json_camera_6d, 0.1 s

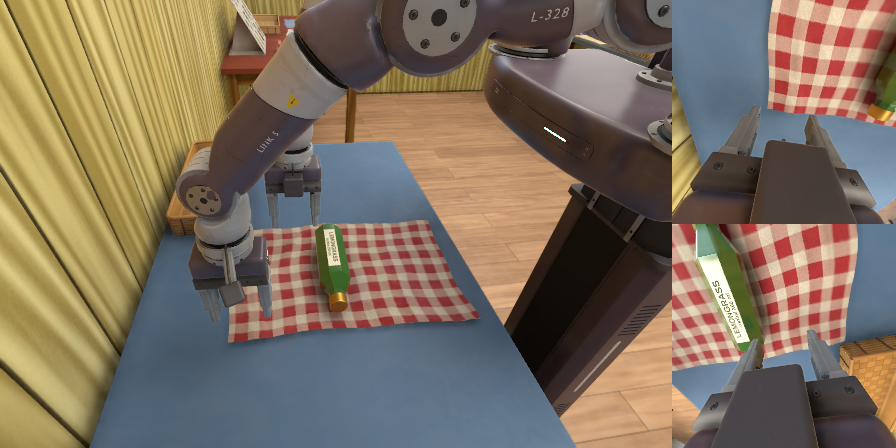R -78 -11 685, -3 79 62, -99 5 -11, 64. L -143 127 542, -3 78 63, 99 -5 11, 65. Base. Camera 509, 3 -78 -63
{"right": {"position": [-0.078, -0.011, 0.685], "rotation": [0.120, 0.617, -0.778, -0.992, 0.049, -0.115], "gripper": 0.064}, "left": {"position": [-0.143, 0.127, 0.542], "rotation": [-0.119, -0.626, 0.771, 0.993, -0.055, 0.108], "gripper": 0.065}, "base": [0.000, 0.000, 0.000]}

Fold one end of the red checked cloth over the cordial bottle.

{"right": {"position": [-0.123, -0.021, 0.709], "rotation": [0.120, 0.619, -0.776, -0.992, 0.047, -0.116], "gripper": 0.062}, "left": {"position": [-0.147, 0.138, 0.551], "rotation": [-0.119, -0.628, 0.769, 0.992, -0.051, 0.112], "gripper": 0.065}, "base": [0.000, 0.000, 0.000]}
